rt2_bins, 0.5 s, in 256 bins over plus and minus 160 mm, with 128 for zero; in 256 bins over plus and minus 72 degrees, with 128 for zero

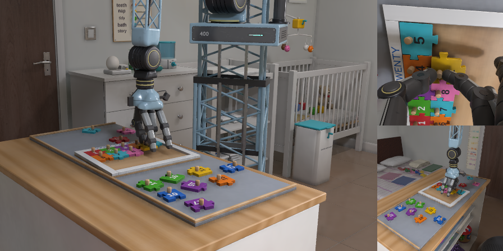R 545 -155 58, 0 -1 -100, 57 82 -1, 7, tips 0 -17 175, 30 99 175, 0 13 177, -30 95 176. Base. Camera 1973 452 480, -93 -29 -24, -30 95 1

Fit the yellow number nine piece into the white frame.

0 128 128 121 128 128 128 255 128 128 128 128 128 128 128 128 128 128 128 128 128 128 128
